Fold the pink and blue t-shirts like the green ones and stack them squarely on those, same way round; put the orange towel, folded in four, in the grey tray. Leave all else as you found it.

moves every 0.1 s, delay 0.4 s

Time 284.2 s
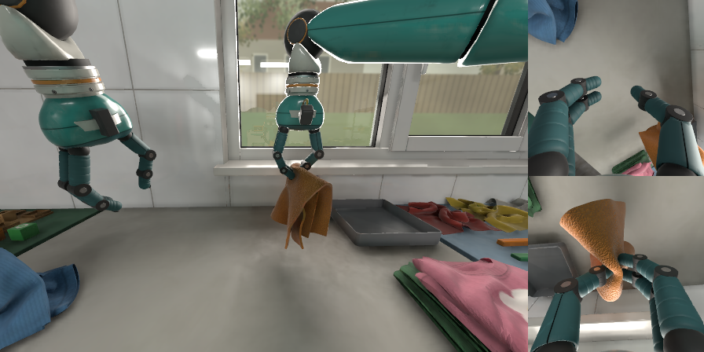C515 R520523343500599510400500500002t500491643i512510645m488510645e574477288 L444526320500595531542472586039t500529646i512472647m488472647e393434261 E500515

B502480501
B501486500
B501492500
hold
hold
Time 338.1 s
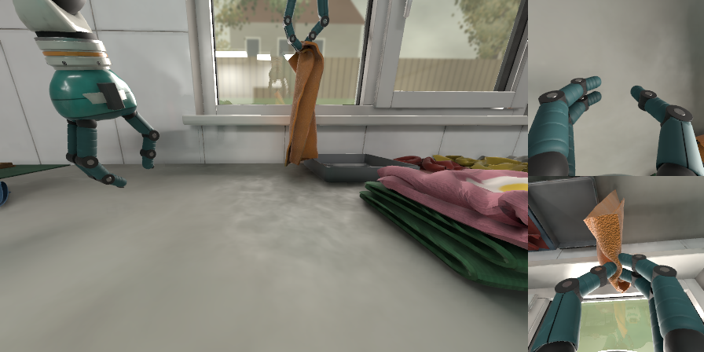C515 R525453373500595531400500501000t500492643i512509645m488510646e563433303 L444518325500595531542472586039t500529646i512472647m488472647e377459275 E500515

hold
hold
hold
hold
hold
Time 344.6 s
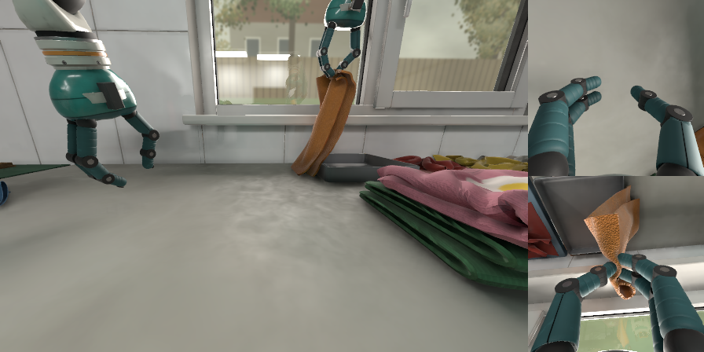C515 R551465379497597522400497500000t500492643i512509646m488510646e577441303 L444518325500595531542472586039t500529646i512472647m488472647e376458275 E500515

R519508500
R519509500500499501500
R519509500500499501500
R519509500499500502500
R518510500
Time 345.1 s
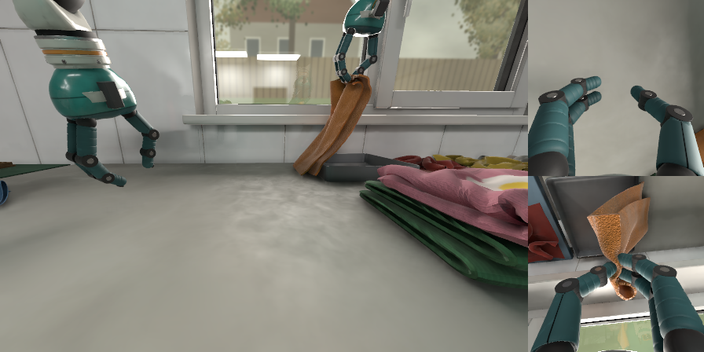C515 R562469379494598521400493500000t500492643i512510646m488510646e586443302 L444517325500595531542472586039t500529646i512472647m488472647e376458275 E500515

R518511500
R518512500500499501500
R517512500
R517513500
R516513500499500501500
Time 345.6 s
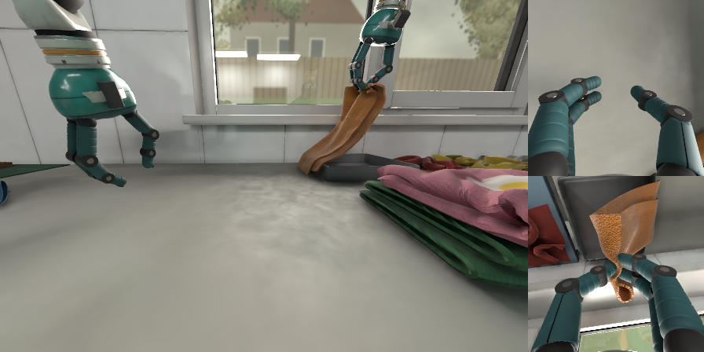C515 R572474379491598520400491499000t500492643i512510646m488510646e592447300 L444517325500595531542472586039t500529646i512472647m488472647e376458275 E500515

R516513500
R516513500
R516514500500500501500
R515515501
R515515501
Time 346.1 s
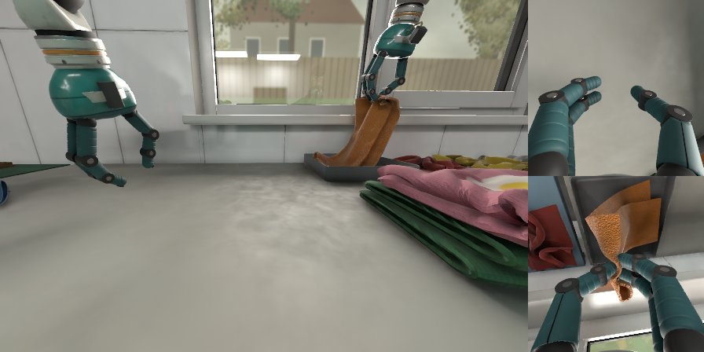C515 R582482379489598519401489498000t500492643i512510646m488510646e597451299 L444517325500595531542472586039t500529646i512472647m488472647e376458275 E500515

R514516500499500501500
R513516500
R512517500
R512517500
R512517500e506505498
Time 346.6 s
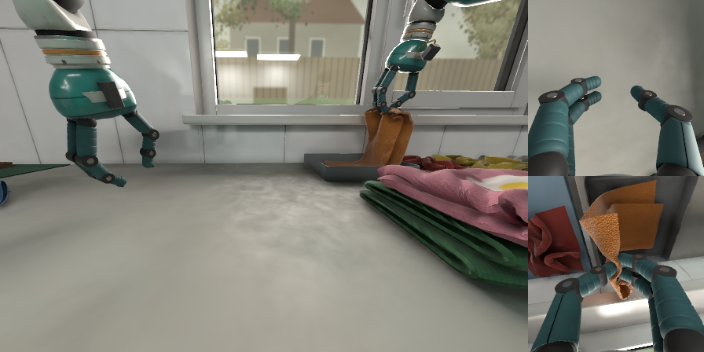C515 R589489379488597519401488498000t500492643i512510646m488510646e601455297 L444517325500595531542472586039t500529646i512472647m488472647e376458275 E500515

R511516500499500501500e503502499
R510514500e502503499
R508511500e502506500
R505507500
R503504500
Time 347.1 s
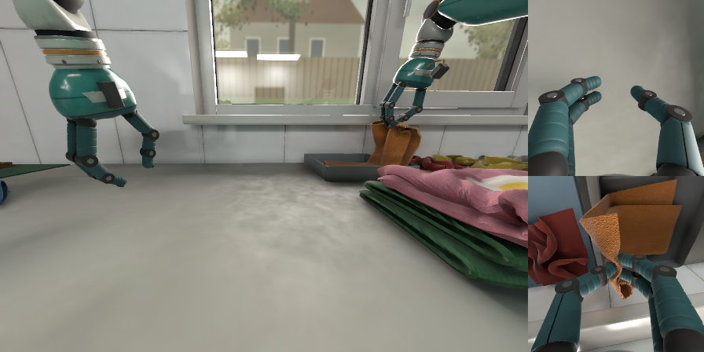C515 R596500379487598518401487499000t500492643i512510646m488510646e604459296 L444518325500595531542472586039t500529646i512472647m488472647e376458275 E500515

R501502500
hold
R500500500
hold
hold
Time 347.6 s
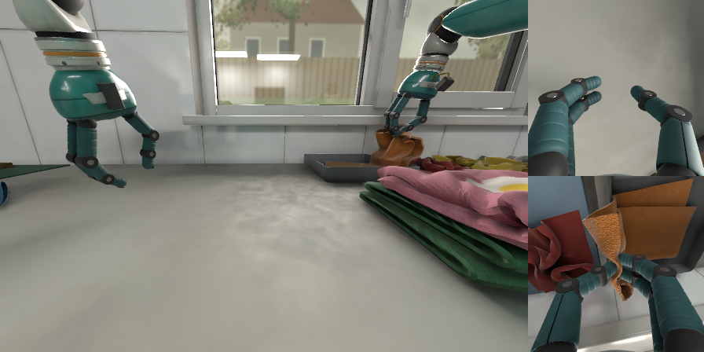C515 R599503379487598517401487499000t500492643i512510646m488510646e605461296 L444518325500595531542472586039t500529646i512472647m488472647e376459275 E500515

hold
R498500500500500499500
R496499500499500498500
R492498500499500496500
R487497500499501495500
R484497500499501493500
R483497500499501492500
R482498500499501491500
R482499500498501491500
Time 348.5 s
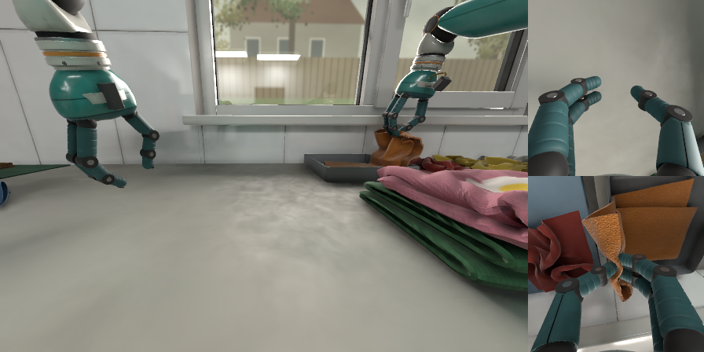C515 R597503379491598517400491499000t500492643i512510646m488510646e603460297 L444518325500595531542472586039t500529646i512472647m488472647e376459275 E500515

R482502500498501492500
R483504500499501493500
R484505500499501493500
R484507500499501493500
R483508500499501493500
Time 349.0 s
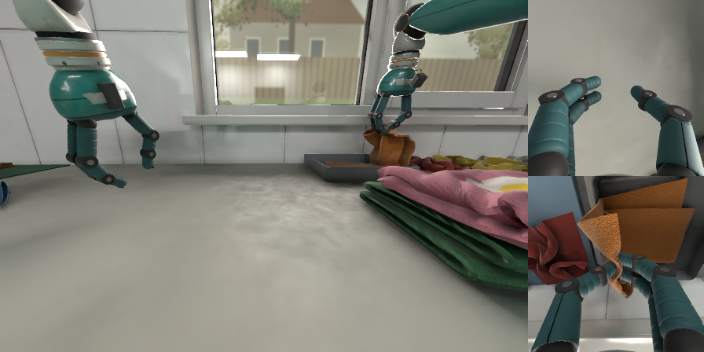C515 R587502379508599514400508502000t500492643i512510646m488509645e598459300 L444518325500595531542472586039t500529646i512472647m488472647e377459275 E500515

R484509500499501493500
R485509500498501493500t500520489
R486509500498501494500m500484492
R485510500499500494500
R486511500499500493500
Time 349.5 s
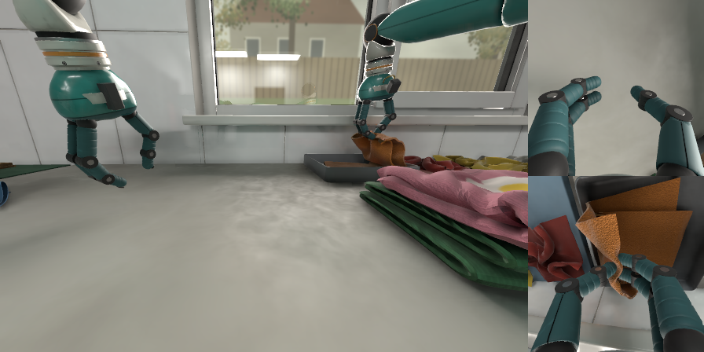C515 R578506379521597512402521503000t500492643i512509646m488509645e591460303 L444518325500595531542472586039t500529646i512472647m488472647e376459275 E500515

R486512500499501494500e484501505
R486512500499501494500
R487511500499500494500 L500500500
R488512500499500494500
R490512500499501494500
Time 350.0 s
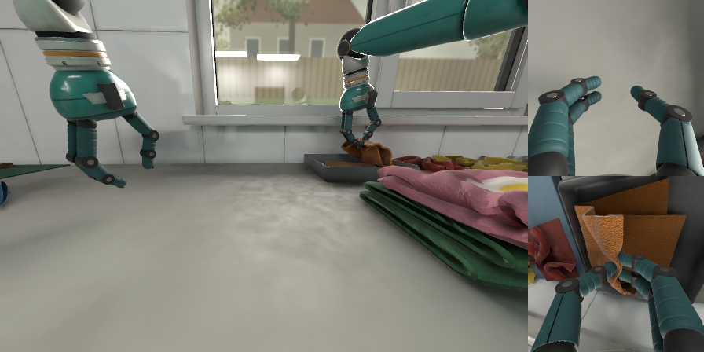C515 R571511379533594509405532504000t500492643i512509646m488508645e582461307 L444518325500595531542472586039t500529646i512472647m488472647e376459275 E500515

R491511500499501495500m500484492
R493507500499500497500
R496504500499500498500
R499502500500500499500
R499501500
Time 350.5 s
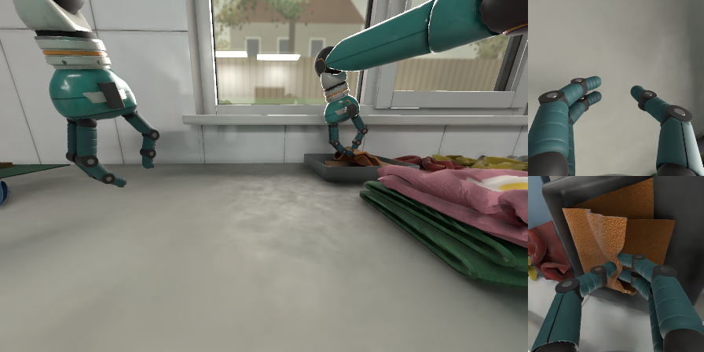C515 R565516379542591507409542504000t500492643i512509646m488508645e573464309 L444517325500595531542472586039t500529646i512472647m488472647e376458275 E500515

hold
hold
hold
R499500500
R497500499500500501500
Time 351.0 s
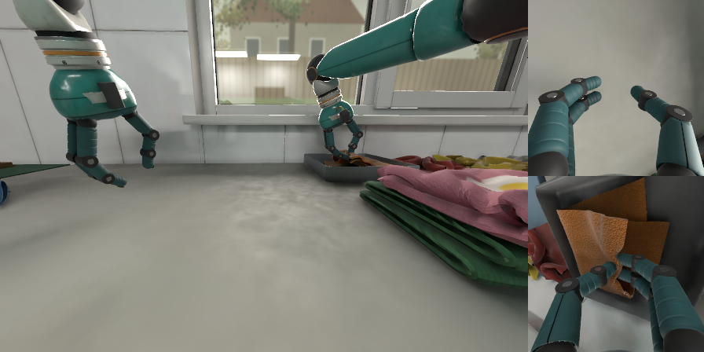C515 R564518379544590506410544504000t500492643i512509645m488508645e571465309 L444518325500595531542472586039t500529646i512472647m488472647e376458275 E500515

R495501498499500502500
R494502498499500503500
R493502498499500503500
R492501498500500503500
R492501497500500503500
R493501497499500503500
R495501498499499502500
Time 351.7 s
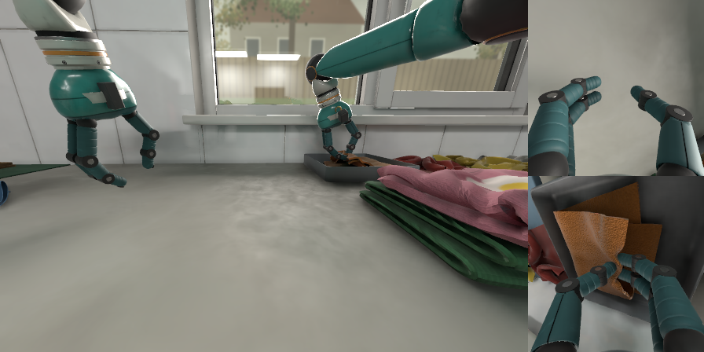C515 R561519379541591505409541503000t500492643i512509646m488508645e571465309 L444518325500595531542472586039t500529646i512472647m488472647e376458275 E500515

R496501499
R497501500500500501500t500514493i500488494m500489495
R497501500t500501499i500498499m500500499
R497502500t500490502i500508501m500509501
R496502500i500507501m500507501
